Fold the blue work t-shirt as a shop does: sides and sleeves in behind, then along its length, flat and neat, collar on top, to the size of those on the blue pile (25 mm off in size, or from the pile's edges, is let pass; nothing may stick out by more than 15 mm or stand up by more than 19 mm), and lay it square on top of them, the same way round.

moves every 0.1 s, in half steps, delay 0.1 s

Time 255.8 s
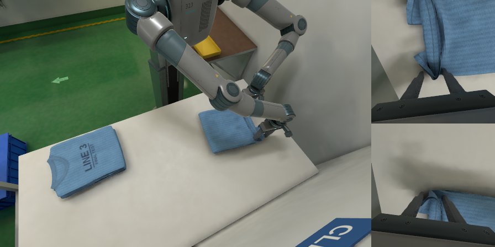C561 R623726355500600500404500474062e543627355 L607726410500600501404500473062e652628475

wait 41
R497498501500500500490 L497498501500500500490
hold
R497498501500500500497 L499500502
R497498501500500500490
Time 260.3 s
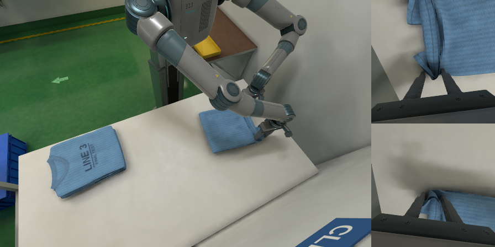C561 R623726355500600500404500474051e543628355 L607726410499600501404500474052e652628475

L500500500501500498490
hold
hold
hold
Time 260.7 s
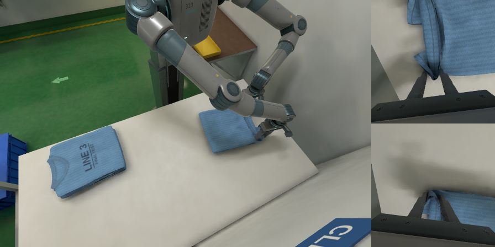C561 R623726355500600500404500473042e543628355 L607727410500600501404500474042e652628475

R497496501
hold
hold
hold
hold
L497498501
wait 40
R497498501501500498490 L497498501498500499490
hold
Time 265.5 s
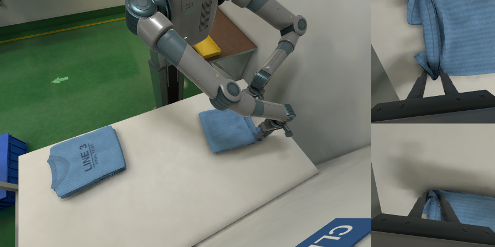C561 R623726355500600500404500474038e543628355 L607726410500600501404500474035e652628475

L499498502
L499498502500500500500
hold
hold
